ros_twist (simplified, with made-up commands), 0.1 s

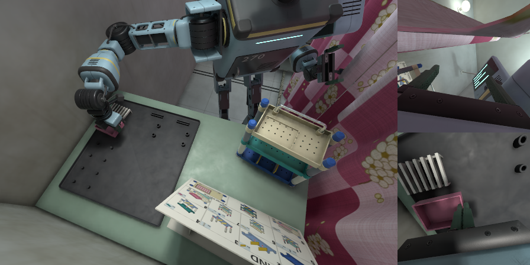R 234 -670 49, 0 0 -100, 61 80 0, 2. L 252 223 223, 55 -24 80, -81 9 58, 110. Base. Camera 682 -383 741, -45 6 -89, 20 98 -3

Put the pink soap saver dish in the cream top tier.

right_twist: {linear: {x: 0.068, y: 0.154, z: 0.129}, angular: {x: 0.00, y: 0.00, z: 0.00}}
right_gripper: {position: 0.000}
left_twist: {linear: {x: 0.000, y: 0.000, z: 0.000}, angular: {x: 0.00, y: 0.00, z: 0.00}}
left_gripper: {position: 0.110}
cmd_vel: {linear: {x: 0.000, y: 0.000}, angular: {z: 0.00}}
